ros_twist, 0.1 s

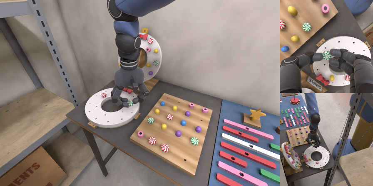R 725 84 872, -1 2 -100, -65 76 2, 15, tips 0 -20 158, 15 18 160, -15 18 161. Base. Camera 366 -137 1263, 70 34 -62, 43 -90 -1

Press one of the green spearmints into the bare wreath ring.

twist: {linear: {x: 0.000, y: 0.000, z: 0.000}, angular: {x: 0.00, y: 0.00, z: 0.00}}
gripper: {position: 0.001}
thumb: {thumb_x: 0.000, thumb_y: 0.000, thumb_z: 0.000}
index: {index_x: 0.000, index_y: 0.000, index_z: 0.000}
middle: {middle_x: 0.000, middle_y: 0.000, middle_z: 0.000}
cmd_vel: {linear: {x: 0.000, y: 0.000}, angular: {z: 0.00}}
